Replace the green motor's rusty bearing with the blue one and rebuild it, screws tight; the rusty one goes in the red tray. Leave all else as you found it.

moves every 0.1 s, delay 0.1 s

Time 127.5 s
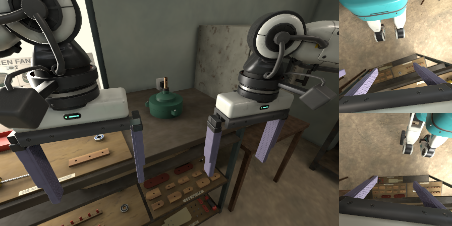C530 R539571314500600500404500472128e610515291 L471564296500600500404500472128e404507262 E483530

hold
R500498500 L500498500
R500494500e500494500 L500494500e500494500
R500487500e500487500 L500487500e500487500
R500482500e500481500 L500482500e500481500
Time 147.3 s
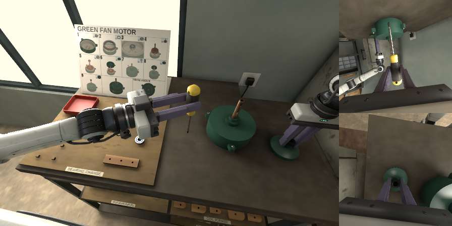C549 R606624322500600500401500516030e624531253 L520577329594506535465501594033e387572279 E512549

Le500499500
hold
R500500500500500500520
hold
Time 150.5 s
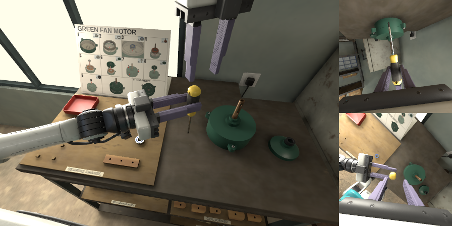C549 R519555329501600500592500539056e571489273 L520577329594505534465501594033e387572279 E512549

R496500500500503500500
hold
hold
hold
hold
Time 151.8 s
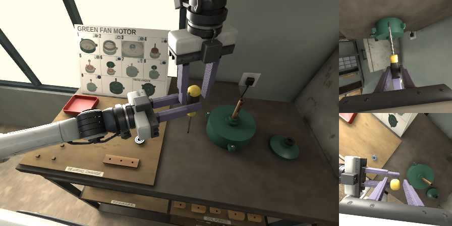C549 R518576328500600500594500535056e571494277 L520577329594506534465500594033e387572279 E512549

R500527500
R500518500
R500508500
R500503500
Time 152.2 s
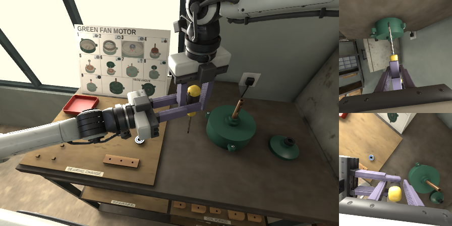C549 R518587328500600500594500535056e571499280 L520577329594506534465500594033e387572279 E512549

hold
R500500500500500500460
R500500500500500500460
R500500500500500500460
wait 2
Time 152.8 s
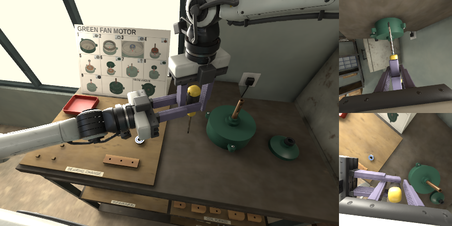C549 R518587328500600500594500535046e572499280 L520577329594506534465500594033e387572279 E512549

R500499500500500500465
hold
hold
R500500500
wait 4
L500500500500500501527
hold
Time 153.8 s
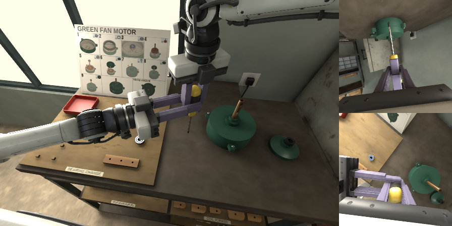C549 R517587328499600500594501535029e572499280 L520577329594506534465500594033e387571280 E512549

hold
hold
hold
hold
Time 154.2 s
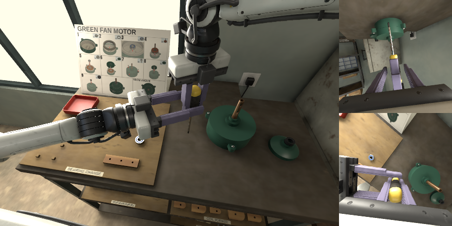C549 R518587328500600500594500535029e572499280 L520577329594506534465500594060e387571280 E512549

L496500499
L490499496
L482499493
L474498490
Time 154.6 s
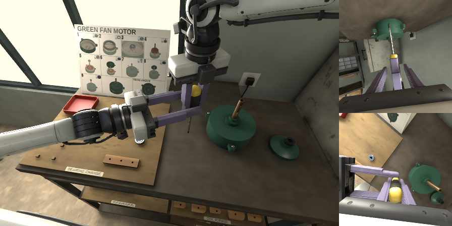C549 R518587328500600500594500535029e572499280 L516577327594506534465500594060e383569277 E512549

R501499502500505500500 L472498490
R504498507500514499500 L478499492
R507496514500527499500 L487499495
R510494521500541500500
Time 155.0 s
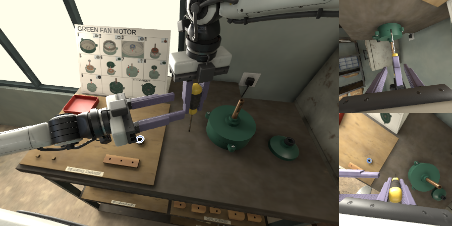C549 R519587330500600500598500521029e571499280 L507576324594506535465500594060e376563271 E512549

R512492526501550500500
R513493527501553499500e485500502
R514493526501554499500e489505504
R516493525501554500500e496511506
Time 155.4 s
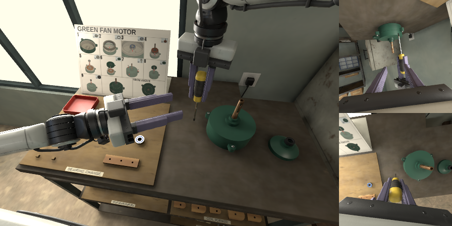C549 R524584341501600500586499448029e566499281 L506576324594506534465500594060e376562269 E512549

R520496522501554500500e500514507
R524499519501555499500e504514506 L500500500
R526500516500555499500e504512504
R526501515500554500500e505512504
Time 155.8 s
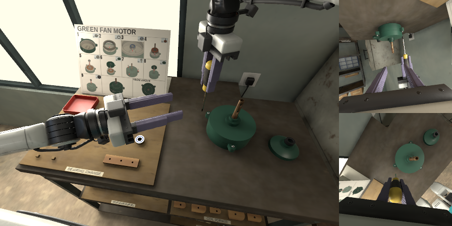C549 R533582350501600500520500402029e566505283 L506576324594506534465500594060e376562270 E512549

R521505512500551500500e504512504
R513512507500547499500
R506516503500538499500
R501513501501527500500
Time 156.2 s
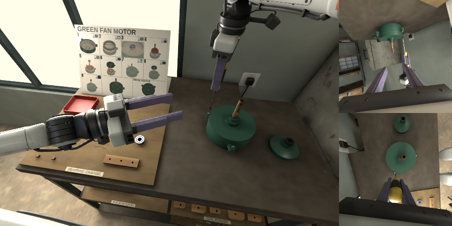C549 R541586354501600499449500414029e567510285 L506576324594506534465500594060e375562269 E512549

R500508500501516500500
hold
R499500500500501500500
hold
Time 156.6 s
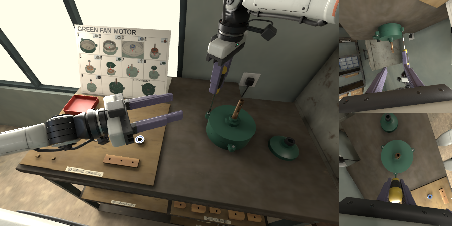C549 R541589355501600500433500426029e568511285 L506576324594506534465500594060e375562269 E512549

hold
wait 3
R501504500
R501508500
R501509500
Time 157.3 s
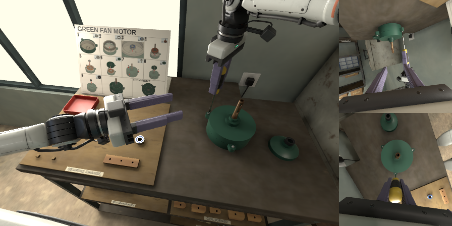C549 R541590355501600500433500426029e568511285 L506576324594506534466500594060e376562270 E512549

R500508500500496500500
R501506499499476500500
R501505499499453500500
R501505499499442500500
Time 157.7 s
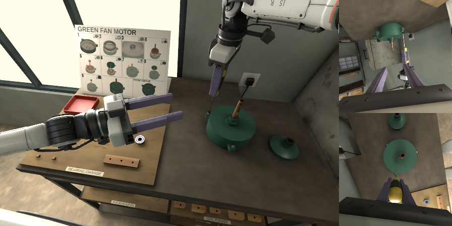C549 R541592355500600500463500407029e569513286 L506576324594506534465500594060e376562270 E512549

R500504499499440500500
R500504499499440499500
R500504499500440499500
R501504499500440500500
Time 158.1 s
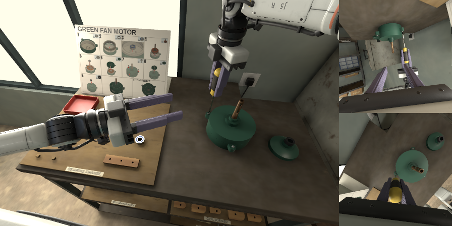C549 R541592355501600501539501408029e570515286 L506576324594506534465500594060e376562270 E512549

R501504500499440500500
R501504500499440500500
R500504500500444500500
R501504499500465500500
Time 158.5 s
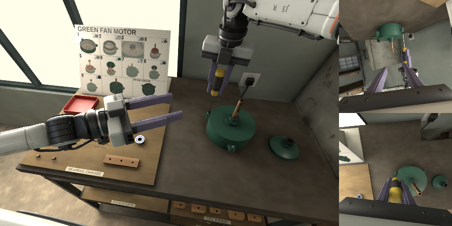C549 R541592355499600501598501481029e573518287 L506576324594506534466500594060e376562270 E512549

hold
R500504500
R500504500499499499500
hold
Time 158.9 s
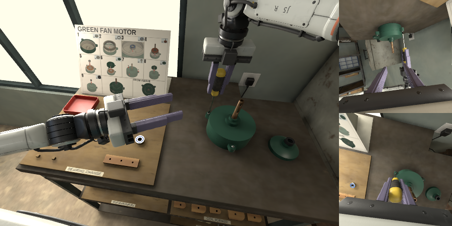C549 R541592355499600501600501492029e573518287 L506576324594506534465500594060e376562270 E512549

hold
R501504500500475500500e500500500
R501503500500451500500
R500503500500442500500
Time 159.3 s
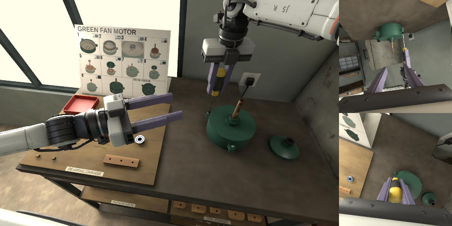C549 R541592355499600501596501528029e573518287 L506576324594506534466500594060e376562270 E512549

R500503500500440500500
R500503500500440500500
R500503500500440500500
R500503500500440500500
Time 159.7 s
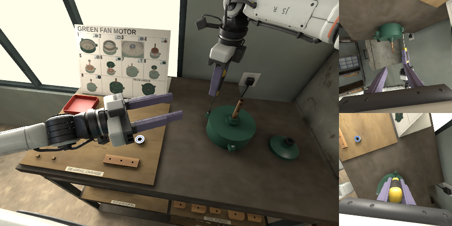C549 R541592355499600500549500587029e573519287 L506576324594506534466500594060e375562270 E512549

R501503500500440500500
R501503500500440500500
R500503500499440500500
R500503500499440500500
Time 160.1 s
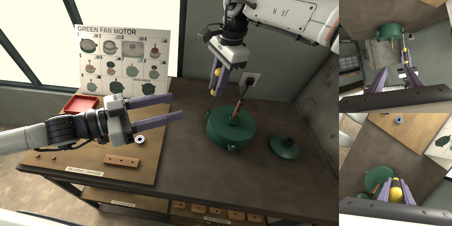C549 R541592355499600500462500593029e574521287 L506576324594506534465500594060e375562270 E512549

R500503499500440500500
R500503499500440500500e501501500
R501503499499444500500
R500503500499465500500
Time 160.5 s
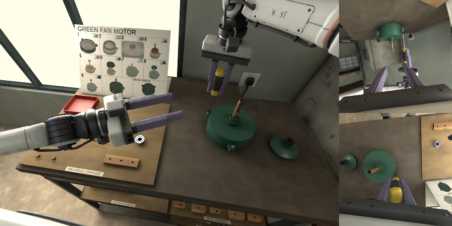C549 R541592355500600500404500529029e573522287 L506576324594506534466500594060e375562270 E512549

R500503499499487500500
hold
hold
R500499499
R500495500500504500500
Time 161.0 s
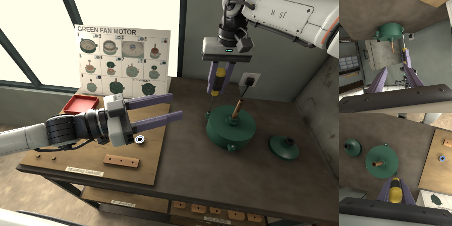C549 R541592355500600500400500509029e573523287 L506576324594506534465500594060e376562270 E512549

R500494499500525500500
R500497499499547500500
R500499500499557500500
R499500501500559500500
